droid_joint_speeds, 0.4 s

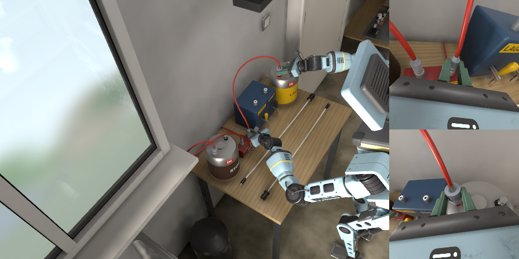R joints 93 47 -70 89 39 -42 43, 723 -266 1055, 88 18 -45, 20 -98 1, 32. L joints 67 23 -55 79 12 -36 42, 708 103 899, 85 -31 -42, -32 -95 3, 16. Torso joints 454. Base. Camera 13 1133 2525, 47 -42 -78, -79 -59 -16

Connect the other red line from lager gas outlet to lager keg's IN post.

[0.00, -0.05, -0.10, -0.13, 0.07, 0.05, -0.04, 0.80, 0.01, -0.07, -0.04, -0.16, 0.04, 0.02, -0.04, 1.00, 0.000, 0.000, 0.000, 0.000]
